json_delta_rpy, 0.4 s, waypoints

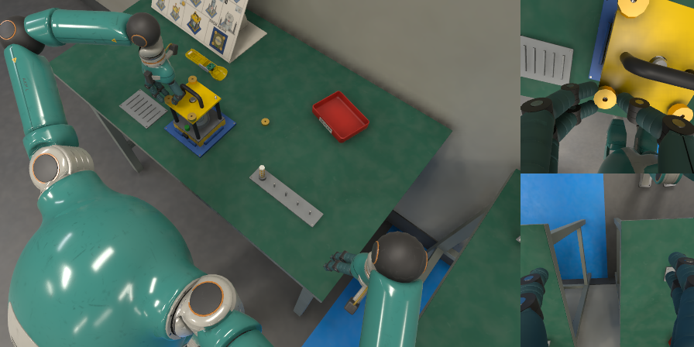R 322 -427 203, 1 1 -100, 0 100 1, 126, tips 0 -75 146, 12 74 147, -12 74 147. L 421 255 152, 0 0 -100, 18 -98 0, 19, tips 0 19 144, 12 -18 146, -12 -17 146. Base. Camera 98 -376 968, 33 31 -89, 65 -76 -2

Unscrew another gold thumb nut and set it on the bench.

{"right": {"position": {"x": 0.0, "y": -0.1, "z": 0.0}, "index": {"index_x": 0.0, "index_y": -0.1, "index_z": 0.0}}, "left": {"position": {"x": -1.7, "y": 0.4, "z": -0.1}, "rotation": {"roll": -0.1, "pitch": -0.2, "yaw": -51.7}, "thumb": {"thumb_x": 0.0, "thumb_y": -0.4, "thumb_z": -0.1}, "index": {"index_x": 0.0, "index_y": 0.7, "index_z": -0.2}, "middle": {"middle_x": 0.0, "middle_y": 0.5, "middle_z": -0.2}}}
